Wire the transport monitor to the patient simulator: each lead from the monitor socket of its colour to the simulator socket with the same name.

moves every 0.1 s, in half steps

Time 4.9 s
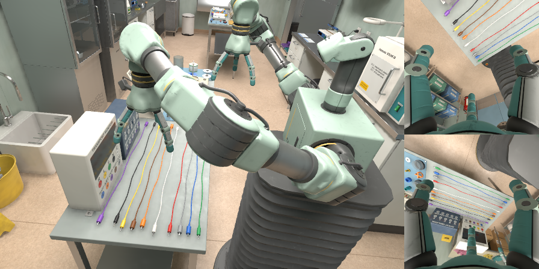C535 R535586469500600500484500401142t500418647i571541647m429541647e563555526 L470600386500600500517500599142t500582647i571459647m429459647e513556331

R503498498 L503498498t500499500i498501500m502501500
Lt500492500i491505501m509505501
Lt500474506i475515506m525515506
Lt500453506i468518505m532518505
R502498499 Lt500452501i468518501m532518501
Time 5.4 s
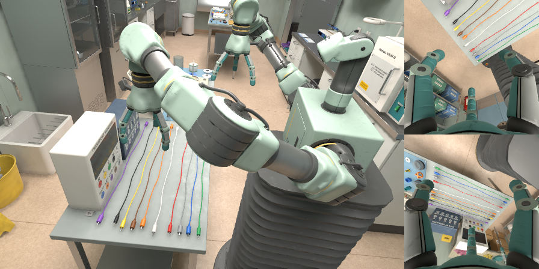C535 R535586469500600500484500401142t500418647i571541647m429541647e562555526 L470600386500600500517500599098t500555652i550471652m450471652e513556331

Lt500449490i469518497m531518497
Lt500451477i474515495m526515495
Lt500457467
Lt500466460
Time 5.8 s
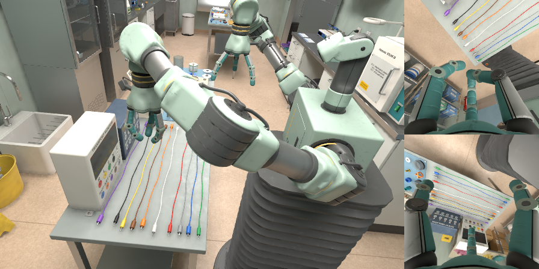C535 R535586469500600500484500401142t500418647i571541647m429541647e562555526 L470600386500600500517500599017t500490631i517490648m483490648e513556331

Lt500481473
hold
Lt500499495
hold
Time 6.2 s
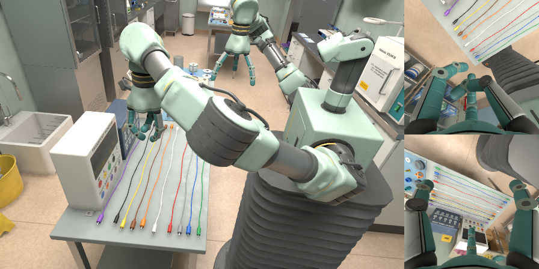C535 R535586469500600500484500401142t500418647i571541647m429541647e563555526 L470600386500600500517500599024t500472602i514492647m486492647e513556331

hold
Lt500500499
hold
L503496498
L505496497
Lt500500501
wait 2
Rt500501500i499499500m501499500
